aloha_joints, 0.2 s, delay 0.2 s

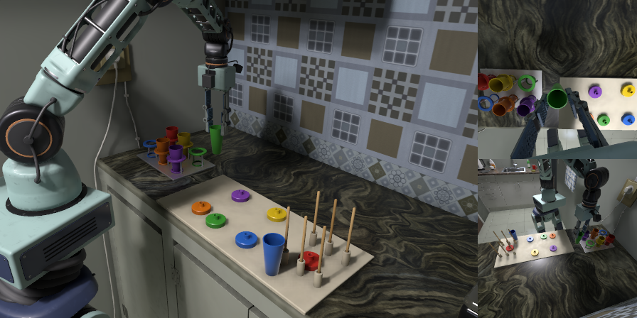R joints 42 39 47 91 -30 64 17, 550 -90 176, -1 0 -100, -8 -100 0, 42. Torso joints 390. Base. Camera -378 -642 560, 81 41 -42, 46 -89 2
[0.732, 0.674, 0.819, 1.582, -0.526, 1.125, 0.291, 0.31, 0.390, 0.000, 0.000, 0.000]

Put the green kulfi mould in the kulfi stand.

[0.535, 0.740, 0.799, 1.482, -0.549, 1.156, 0.435, 0.29, 0.389, 0.000, 0.000, 0.000]
